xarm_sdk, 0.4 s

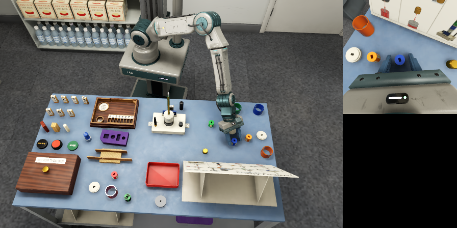R 455 564 30, 47 39 -79, 64 -77 1, 48. Base. Camera 1119 402 1234, -52 -12 -84, -23 97 0
arm.set_servo_cartesian([455.2, 563.8, 29.8, 179.4, -37.6, 40.4])
arm.set_gripper_position(369)
base.move(0.0, 0.0, 0.0)

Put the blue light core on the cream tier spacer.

arm.set_servo_cartesian([454.5, 563.3, 25.1, 179.4, -37.7, 40.4])
base.move(0.1, 0.0, 0.0)
